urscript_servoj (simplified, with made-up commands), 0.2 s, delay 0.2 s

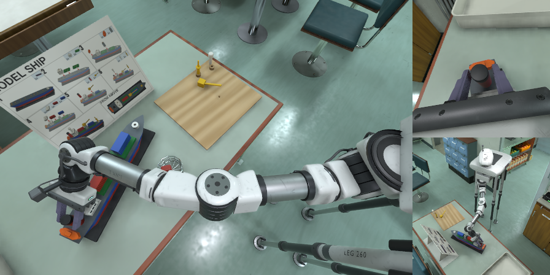R joints -36 94 107 39 123 86 -96, 909 382 984, 0 75 -66, 100 0 0, 42. Torso joints 672. Base. Camera 556 267 1625, 13 -40 -91, -92 -38 3
servoj([-0.6320, 1.6427, 1.8743, 0.6749, 2.1409, 1.4953, -1.6770])
rq_move(158)
set_torso([0.672])
set_base([0.000, 0.000, 0.0000])

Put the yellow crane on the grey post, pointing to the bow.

servoj([-0.6593, 1.6969, 1.8571, 0.7812, 2.1254, 1.5523, -1.6971])
rq_move(144)
set_base([0.000, 0.000, -0.0002])
